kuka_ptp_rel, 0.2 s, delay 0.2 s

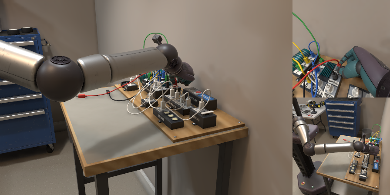R joints 42 103 96 64 102 -38 -162, 762 52 885, 4 65 -76, 99 4 10, 0, tips 17 38 124, 16 59 125, 6 45 63, -10 44 56, -22 42 51. Torso joints 688. Base. Camera 265 -842 1190, 36 87 -34, 92 -39 -2

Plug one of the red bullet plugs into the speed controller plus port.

PTP_REL {A1 -0.40, A2 0.05, A3 0.41, A4 -0.76, A5 0.60, A6 -0.79, A7 -1.54}
